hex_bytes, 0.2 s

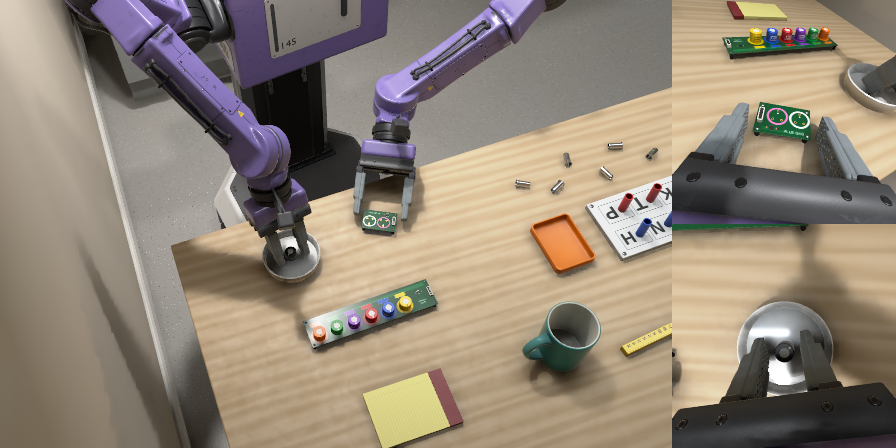R -96 1069 637, 18 94 -30, -86 0 -51, 36. L 60 1077 725, -15 41 -90, -99 0 16, 74. Camera 1096, -2 84 54, 100 2 0

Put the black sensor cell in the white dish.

83C7FE7018008008009ED85B80570F80080080036F
